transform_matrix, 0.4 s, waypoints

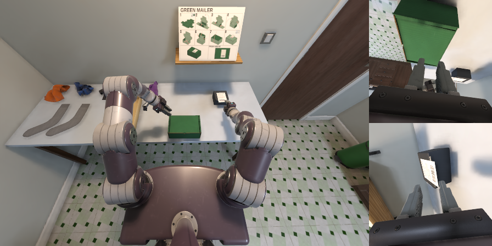R 672 -333 904, 91 3 -42, -42 -1 -91, 36. L 528 104 984, 0 -57 -82, 100 0 0, 26. Base. Head 0 57. Camera 14 -1 1645, 54 0 -84, 0 -100 0
right matrix: 0.030 -0.424 0.905 0.672 -1.000 -0.010 0.028 -0.333 -0.003 -0.906 -0.424 0.904; gripper: 0.036
left matrix: -0.002 1.000 -0.002 0.528 0.819 0.001 -0.574 0.104 -0.574 -0.003 -0.819 0.984; gripper: 0.026
base: 0.000 0.000 0.000
head: 0.001 0.996

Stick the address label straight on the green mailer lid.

right matrix: 0.030 -0.424 0.905 0.718 -1.000 -0.010 0.028 -0.331 -0.003 -0.906 -0.424 0.864
left matrix: -0.003 1.000 -0.002 0.528 0.819 0.001 -0.574 0.104 -0.574 -0.003 -0.819 0.984
head: 0.004 0.996
